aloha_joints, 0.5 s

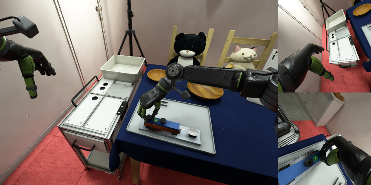R joints 97 38 -105 88 129 -60 -64, 472 -101 74, -1 -1 -100, -19 98 -1, 19, tips 15 30 124, 24 64 125, 7 65 126, -10 42 56, -22 41 51. L joints 98 56 -60 113 -103 101 -128, 461 242 295, 0 0 -100, -100 0 0, 96, tips 15 12 123, 21 -106 124, 4 -106 125, -13 -107 122, -28 -104 102. Torso joints 268. Base. Camera 107 -10 517, 77 -9 -63, -12 -99 0
[1.715, 0.970, -1.051, 1.965, -1.792, 1.761, -2.241, 1.00, 0.015, 0.012, 0.123, 0.021, -0.106, 0.124, 0.004, -0.106, 0.125, -0.013, -0.107, 0.122, -0.028, -0.104, 0.102, 1.689, 0.671, -1.829, 1.535, 2.254, -1.052, -1.123, 0.20, 0.015, 0.030, 0.124, 0.024, 0.064, 0.125, 0.007, 0.065, 0.126, -0.010, 0.042, 0.056, -0.022, 0.041, 0.051, 0.268, 0.000, 0.000, 0.000]

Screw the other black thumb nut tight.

[1.716, 0.967, -1.051, 1.961, -1.793, 1.763, -2.243, 1.00, 0.015, 0.012, 0.123, 0.021, -0.106, 0.124, 0.004, -0.106, 0.125, -0.013, -0.107, 0.122, -0.028, -0.104, 0.102, 1.979, 0.719, -2.202, 1.869, 1.858, -0.514, -0.108, 0.04, 0.016, 0.041, 0.121, 0.023, 0.060, 0.124, 0.006, 0.059, 0.124, -0.010, 0.043, 0.056, -0.022, 0.042, 0.051, 0.267, 0.000, 0.000, 0.000]
